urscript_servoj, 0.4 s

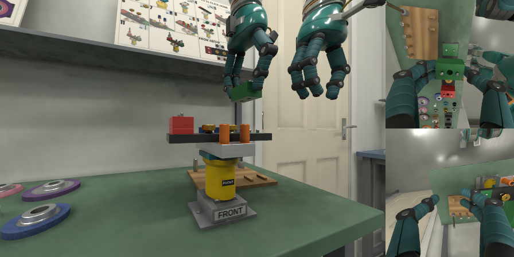R joints 127 108 -72 122 121 -106 -38, 347 -345 235, 1 0 -100, 8 100 0, 40, tips 0 -29 146, 12 28 147, -12 28 147. L joints 150 7 -84 51 125 -95 75, 402 -212 243, 1 0 -100, -100 3 -1, 46, tips 0 32 145, 12 -31 146, -12 -31 147. Torso joints 408. Base. Head -18 0. Camera 185 -27 159, 95 -31 0, -31 -95 0
servoj([2.2190, 1.8886, -1.2482, 2.1313, 2.1101, -1.8512, -0.6675]) # right
rq_move(175) # right
set_thumb([0.000, -0.029, 0.146]) # right
set_index([0.012, 0.028, 0.147]) # right
set_middle([-0.012, 0.028, 0.147]) # right
servoj([2.6230, 0.1221, -1.4730, 0.8838, 2.1808, -1.6639, 1.3050]) # left
rq_move(161) # left
set_thumb([0.000, 0.032, 0.145]) # left
set_index([0.012, -0.031, 0.146]) # left
set_middle([-0.012, -0.031, 0.147]) # left
set_torso([0.408])
set_base([0.000, 0.000, 0.0000])
set_head([-0.3147, 0.0012])

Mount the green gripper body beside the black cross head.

rq_move(174) # right
servoj([2.5867, 0.1292, -1.4809, 0.9488, 2.1564, -1.6145, 1.3375]) # left
rq_move(192) # left
set_thumb([0.000, 0.013, 0.140]) # left
set_index([0.012, -0.016, 0.143]) # left
set_middle([-0.012, -0.016, 0.143]) # left
set_head([-0.3132, 0.0012])
